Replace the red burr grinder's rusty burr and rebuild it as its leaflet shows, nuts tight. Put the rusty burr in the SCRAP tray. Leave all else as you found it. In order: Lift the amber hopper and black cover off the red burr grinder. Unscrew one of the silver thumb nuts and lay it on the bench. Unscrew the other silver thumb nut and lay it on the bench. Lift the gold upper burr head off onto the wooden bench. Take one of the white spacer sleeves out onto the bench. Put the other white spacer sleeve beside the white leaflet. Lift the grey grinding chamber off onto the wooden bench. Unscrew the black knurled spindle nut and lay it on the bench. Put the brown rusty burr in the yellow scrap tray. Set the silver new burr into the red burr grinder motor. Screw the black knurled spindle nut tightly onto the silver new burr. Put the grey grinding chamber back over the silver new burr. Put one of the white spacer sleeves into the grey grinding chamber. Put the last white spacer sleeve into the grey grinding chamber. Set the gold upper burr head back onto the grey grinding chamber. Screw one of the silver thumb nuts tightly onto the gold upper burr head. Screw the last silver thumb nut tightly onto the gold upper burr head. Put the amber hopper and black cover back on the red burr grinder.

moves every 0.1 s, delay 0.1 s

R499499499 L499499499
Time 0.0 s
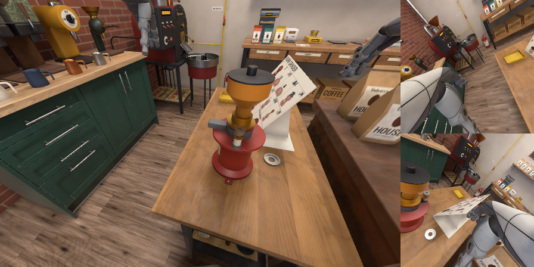C540 R589527324500600500492500600104t509490633i525612635m507613635r489613631e648521251 L463520379500600500508500400104t509510633i525388635m506387635r489387631e399506309 E495540

R499497499 L499497499
R499491498e500491500 L499492499e501493501
R499484498e500484500 L499484498e500486501
R499478498e499478499 L499478498e501480501
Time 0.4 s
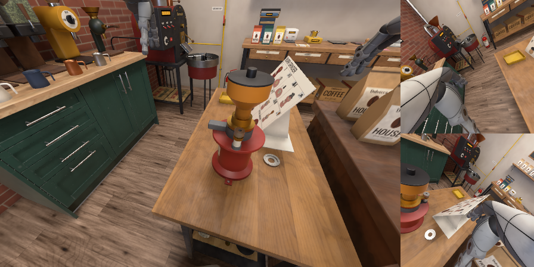C540 R589526324500600500492500600104t509490633i525612635m507613635r489613631e648521251 L463520379500600500508500400104t509510633i525388635m506387635r489387631e399505308 E495540

R499474498e498473498 L499474498e503478501
R499474499e498473498 L499474499e503478501
R499478499e499477500 L499478499e501480501
R499478499e500478500 L499479499e501480501
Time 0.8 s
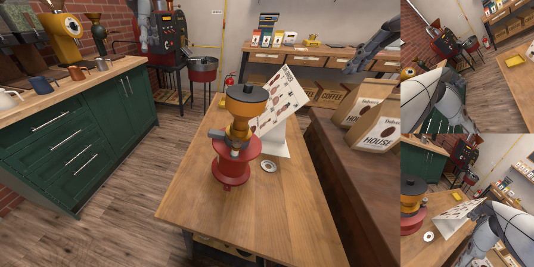C540 R589525324500600500492500600104t509490633i525612635m507613635r489613631e647521251 L463518379500600500508500400104t509510633i525388635m506387635r489387631e400506309 E495540

R499477499e499477500 L499478499e501479501
R499478498e499477499 L499478498e501480501
R499479498e500479499 L498479498e501481501
R499480498e500480500 L498480498e501482501
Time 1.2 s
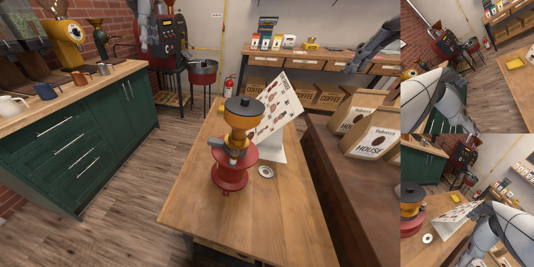C540 R589525324500600500492500600104t509490633i525612635m507613635r489613631e647519251 L463518379500600500508500400104t509510633i525388635m506387635r489387631e400505308 E495540

R499481499e500480500 L499481499e501482501
R499485499e501483501 L499485499e499483502
R499491498e502490501 L499491499e499490502
hold
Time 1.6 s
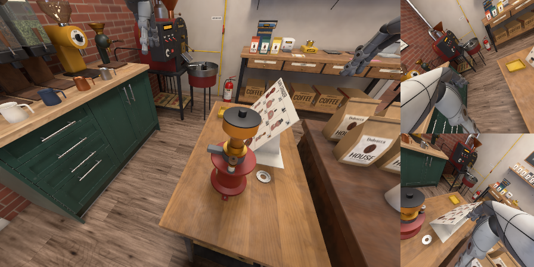C540 R589527324500600500492500600104t509490633i525612635m507613635r489613631e648521251 L462520379500600500508500400104t509510633i525388635m506387635r489387631e399506309 E495540

hold
L499499498
hold
hold
